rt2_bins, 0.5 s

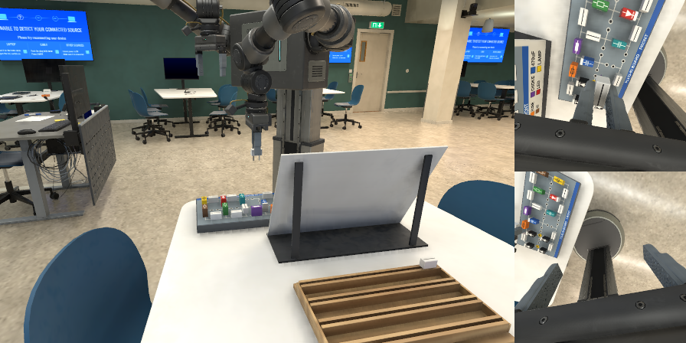R 301 -100 455, 0 0 -100, 0 -100 0, 110. L 349 158 226, -2 -1 -100, -57 -82 2, 16. Base. Camera 1064 794 479, -71 -63 -32, -66 75 0

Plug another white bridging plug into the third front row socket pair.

0 128 128 128 128 128 128 0 107 87 53 129 126 122 255 128 128 128
